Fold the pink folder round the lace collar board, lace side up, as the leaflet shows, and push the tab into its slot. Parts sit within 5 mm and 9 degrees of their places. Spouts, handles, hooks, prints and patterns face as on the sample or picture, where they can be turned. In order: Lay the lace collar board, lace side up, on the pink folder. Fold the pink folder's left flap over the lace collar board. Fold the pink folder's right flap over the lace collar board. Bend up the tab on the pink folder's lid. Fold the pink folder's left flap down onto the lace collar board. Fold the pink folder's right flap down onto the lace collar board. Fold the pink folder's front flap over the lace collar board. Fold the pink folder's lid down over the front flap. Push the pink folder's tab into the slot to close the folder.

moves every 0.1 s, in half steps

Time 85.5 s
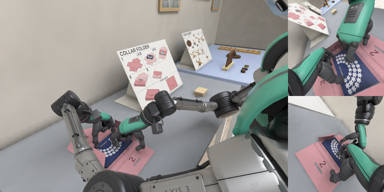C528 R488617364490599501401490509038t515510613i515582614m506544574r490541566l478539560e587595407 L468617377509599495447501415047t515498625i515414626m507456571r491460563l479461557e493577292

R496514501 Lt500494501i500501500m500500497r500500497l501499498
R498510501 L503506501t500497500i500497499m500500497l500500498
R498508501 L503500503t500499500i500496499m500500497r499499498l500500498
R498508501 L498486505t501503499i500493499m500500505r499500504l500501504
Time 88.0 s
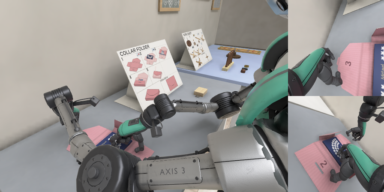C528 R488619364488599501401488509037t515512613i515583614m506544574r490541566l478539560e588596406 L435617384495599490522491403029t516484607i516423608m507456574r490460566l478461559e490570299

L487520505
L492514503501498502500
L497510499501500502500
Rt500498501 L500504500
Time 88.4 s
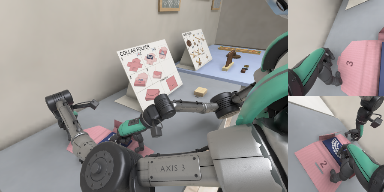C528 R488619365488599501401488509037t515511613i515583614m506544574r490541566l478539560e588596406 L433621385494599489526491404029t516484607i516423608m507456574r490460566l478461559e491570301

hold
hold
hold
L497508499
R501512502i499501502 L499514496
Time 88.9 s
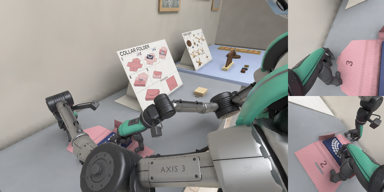C528 R488619365488599501401488509037t515511613i515583614m506544574r490541566l478539560e588596406 L433622385494599489526491404029t516484607i516423608m507456574r490460566l478461559e491570301

L501514496500498500500
L503508497
L505504496
L505502496
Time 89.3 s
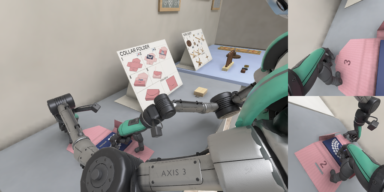C528 R488619364488599501401488508037t515511614i515582615m506544574r490541566l478539560e588596406 L434623384494599489527491404029t516484607i516423608m507456574r490460566l478461559e491572299

Ri500502500 L505502496
L506502498i499499500
Ri500503500 L504502499
hold
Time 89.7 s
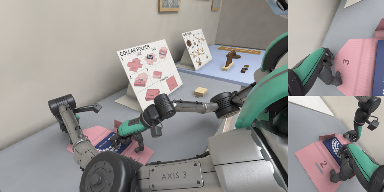C528 R488619364488599501401488509037t515511613i515583614m506544574r490541566l478539560e588596406 L435623383494599489527491404030t516484607i516422608m507456574r490460566l478461559e492572298

R503512501499502498500
hold
Rt501497500
R501512502 L500500500i500501500
Ri500501501 L500496500
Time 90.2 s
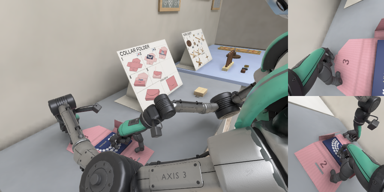C528 R488619364488599501401488509038t515511613i515583614m506544574r490541566l478539560e588596406 L435623383494599489527491404030t516484607i516422608m507456574r490460566l478461559e492572298

L500490500
L502478499
L504468499
Rt501498501 L509454495
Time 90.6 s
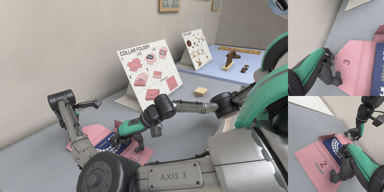C528 R488619365488599501401488509038t515510613i515583614m506544574r490541566l478539560e588596406 L436618383494599489527491404030t516484607i516421608m507456574r490460566l478461560e491572297

L514444491
L521440486i500502499
L528442483e488488468
Ri499502501 L533448480
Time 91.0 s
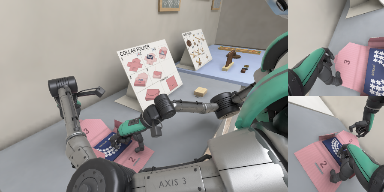C528 R488619365488599501401488509038t515511613i515583614m506544574r490541566l478539560e588596406 L441605380494599489527491404030t516484607i516422607m507456574r490460566l478461560e489570291

L531460480i500502499
L498492501492500496500
Rt501498501 L461526523485500495500i500502500
Rt501499500 L447556536483500493500
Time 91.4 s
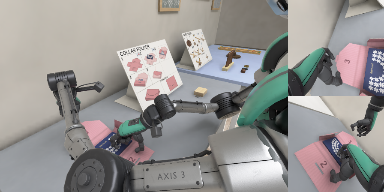C528 R488619364488599501401488509038t515511613i515583614m506544574r490541566l478539560e588596406 L438605381496598483527484405029t516484607i516423607m507456574r490460566l478461560e488567294

Ri500502501 L450574533481498494500
L467578520482498496500i500499500
L484568510485498499500
L493544505492500501500
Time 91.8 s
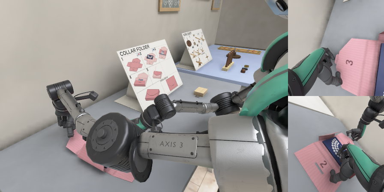C528 R488619365488599501401488509038t515510613i515583614m506544574r490541566l478539560e588596406 L433620384500596471527472408029t516484607i516423607m507456574r490460566l478461560e491562312

L496518501
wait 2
Rt500500501
hold
Rt500501500
hold
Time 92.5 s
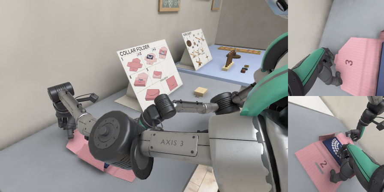C528 R488619364488599501401488509038t515511613i515583614m506544574r490541566l478539560e588596406 L433621384499596470527472408029t516484607i516423607m507456574r490460566l478461560e492562313

hold
L505502496
L514502491502500499500
Ri500501501 L516504490504500501500
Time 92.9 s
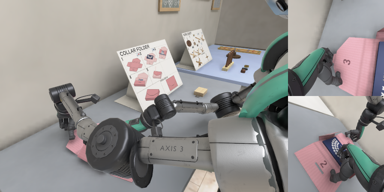C528 R488619364488599501401488509037t515511613i515583614m506544574r490541566l478539560e588596406 L435621383499596471527473408029t516484607i516423607m507456574r490460566l478461560e492564310

Rt500499500 L512504491507500502500
L506506494517502505500
L501508496528504507500
L500508494535504509500
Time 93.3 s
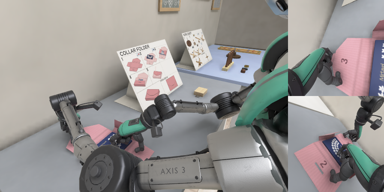C528 R488619365487599501401487509038t515511613i515583614m506544574r490541566l478539560e588596406 L436622382495599486526488404029t516484607i516422608m507456574r490460566l478461560e491571299

L500508494537504508500
L502506495530516506500i500501500
L506504498520530503500
L507502502511534500500
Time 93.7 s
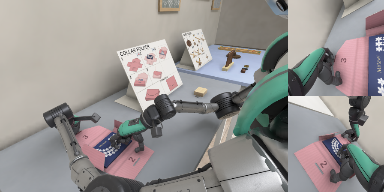C528 R488619364487599501401487509038t515511613i515583614m506544574r490541566l478539560e588596406 L437623382490599506512507401029t516483607i516421608m507456574r490460566l478461560e493577290

L507502502502532499500t500502500
Ri499501501 L507504502494526500500t500501500i500502499
Rt499500500 L504504501489516500500
L503504501489508500500
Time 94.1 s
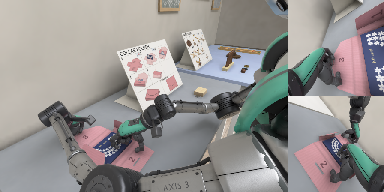C528 R488619364487599501401487509038t515511613i515583614m506544574r490541566l478539560e588596406 L438623382492600503496503400029t516484607i516423607m507456574r490460566l478461560e492575293

hold
L496498501494494500500
L494494502491486499500
Rt500501500 L494490502491482499500
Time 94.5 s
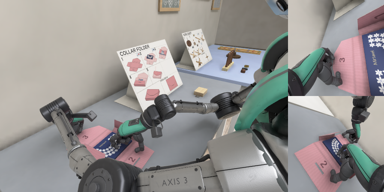C528 R488619364487599501401487509037t514511612i515583614m506544574r490541566l478539560e588596406 L438622382492600497502497400029t516484607i516423607m507456574r490460566l478461560e491573295

L494490502489482500500
Ri500500501 L490490502489482500500
Rt501499501 L487494500489484498500i500499501
L487496498487484498500
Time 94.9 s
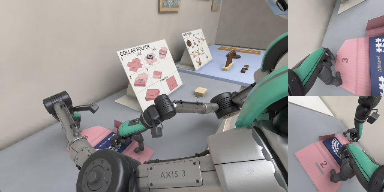C528 R488619364487599501401487509037t515512613i515583614m506544574r490541566l478539560e588596406 L436620382494599488514489402029t516484607i516423607m507456574r490460566l478461560e491571297

L486498497485484499500
Ri500500501 L486506497482484498500
Rt500498501 L489510498482482496500
L493508498486486497500
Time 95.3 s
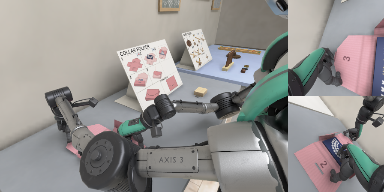C528 R488619364488599501401488509037t515512613i515583614m506544574r490541566l478539560e588596406 L434622381498597475526476406030t516484607i516422608m507456574r490460566l478461560e490567304

Rt501498501
hold
Ri500501501
Rt500497501
Rt501497501
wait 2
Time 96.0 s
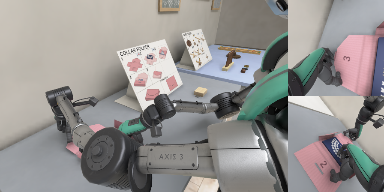C528 R488619365488599501401488509037t515512613i515583614m506544574r490541566l478539560e588596406 L433622381499596474527475407030t516484607i516422608m507456574r490460566l478461560e491566305

Rt501496501 L498484501t499505507i499495507
L498468501t499509513i499489515
L499450496504502501500t499513516i499488516e487486477
L504444488511506500500t500512510i500488509
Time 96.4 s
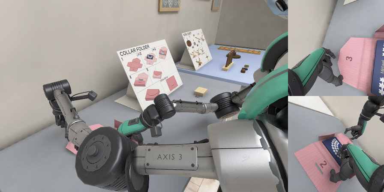C528 R488619365488599501401488509037t515512613i515583614m506544574r490541566l478539560e588596406 L433614380498597476526477406048t515496622i515409624m507456574r490460566l478461560e489564303

L510452475519510500500t501508505
L515466465525512499500t501505501
L519476459532514501500t500502500
Rt501495500 L523482458534516500500
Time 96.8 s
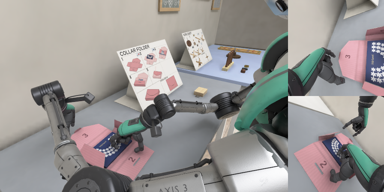C528 R488619365488599501401488509037t515512613i515583614m506544574r490541566l478539560e588596406 L437607374495600497517497402056t515502624i515404625m507456574r490460566l478461560e488569287

Rt500495500 L527490452532516499500
L533498450531516497500
L542510453528514496500
L550520461522512496500
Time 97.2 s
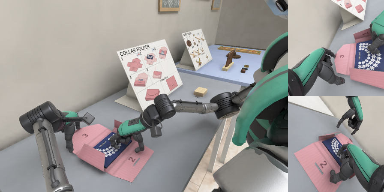C528 R488619364488599501401488509039t515510613i515583614m506544574r490541566l478539560e588596406 L445606364497598518507519402056t515502624i515404625m507456574r490460566l478461560e493575267

Rt500497501 L544520475513510495500
L531516493507506495500
Rt500498501 L522512513502504495500
L520512527498506494500
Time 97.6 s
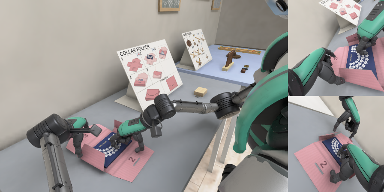C528 R488619364488599501401488509038t515510613i515583614m506544574r490541566l478539560e588596406 L452609364501597523503523403056t515502624i515404625m507456574r490460566l478461560e497578261

L519510534492508495500
L519510536486508497500
L519512536482508496500
L519514536477510496500
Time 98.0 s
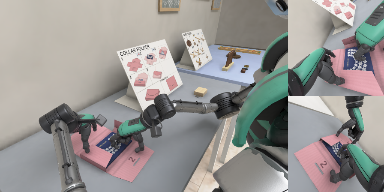C528 R488619364488599501401488509038t515510613i515583614m506544574r490541566l478539560e588596406 L457612371505599512497512401057t515502624i515404625m507456574r490460566l478461560e494578270

Rt500498500 L513520531477508496500
Rt500499500 L510526522478506497500t500500501
L504522511487504498500
R503510501 L501514504
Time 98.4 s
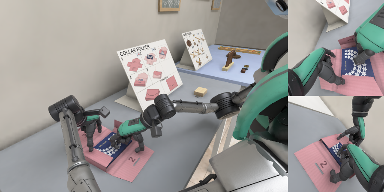C528 R488619364488599501401488509038t515510613i515583614m506544574r490541566l478539560e588596406 L459615375507600499493499400059t515504624i515404625m507456574r490460566l478461560e492577280

R504496505500502500500 L499512498
R503478509499504503500t500499500
R507456521494512513500t500501500 Lt501497500
R512446532490518520500i500499499e530502519
